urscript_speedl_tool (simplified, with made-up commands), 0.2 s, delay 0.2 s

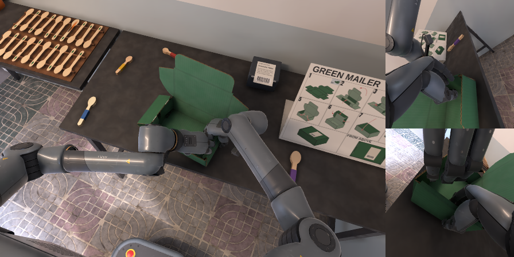R 88 849 399, 4 100 -3, -86 5 51, 25, tips 17 25 124, 25 67 124, 6 67 125, -14 66 121. L 24 776 336, 12 95 31, -99 12 -1, 24, tips 17 -27 124, 25 -67 125, 6 -67 125, -14 -68 121. Base. Camera 1659, 0 88 47, 100 0 0

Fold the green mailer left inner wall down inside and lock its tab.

right: speedl(in_tool([0.000, 0.000, 0.000, 0.00, 0.00, 0.00]), a=5)
right: rq_move(196)
right: set_thumb([0.000, 0.000, 0.000])
right: set_index([0.000, 0.000, 0.000])
right: set_middle([0.000, 0.000, 0.000])
right: set_ring([0.000, 0.000, 0.000])
left: speedl(in_tool([-0.014, -0.006, 0.006, 0.08, 0.26, 0.63]), a=5)
left: rq_move(191)
left: set_thumb([0.000, 0.000, 0.000])
left: set_index([0.000, 0.000, 0.000])
left: set_middle([0.000, 0.000, 0.000])
left: set_ring([0.000, 0.000, 0.000])
set_base([0.000, 0.000, 0.00])
